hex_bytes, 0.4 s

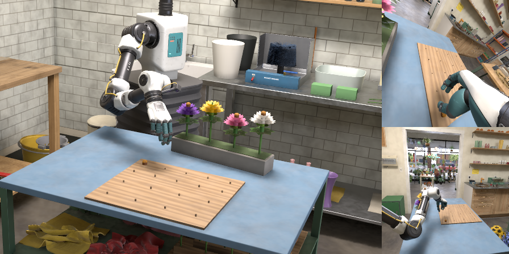R -60 699 1927, 2 100 -4, 40 -5 -91, 28, tips 15 25 124, 24 68 125, 6 69 125, -10 41 67, -21 39 59. Base. Camera 1702, 2 32 95, 100 -6 0

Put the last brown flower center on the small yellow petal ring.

55D77B9CF8017DC9F7B55800800800800800800800800800800800800800800800800800800
